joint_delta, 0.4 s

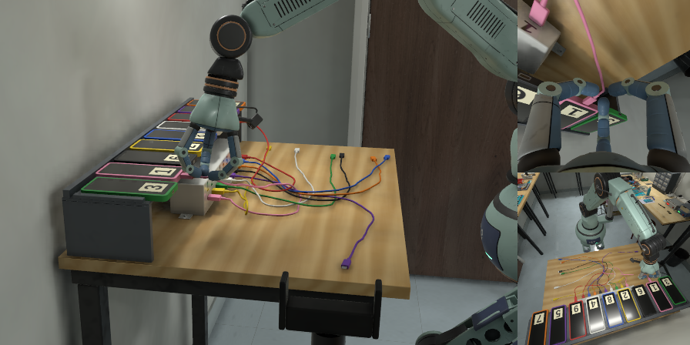R joints -19 35 73 8 50 -92, 586 241 109, 15 22 -96, -28 95 17, 16, tips 0 -16 133, 14 8 132, -14 8 133. Torso joints 198. Base. Camera 320 1302 474, 15 -94 -31, -99 -16 1

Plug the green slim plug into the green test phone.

R501461529498509505499t500500500i500500500m501500500 B500500500
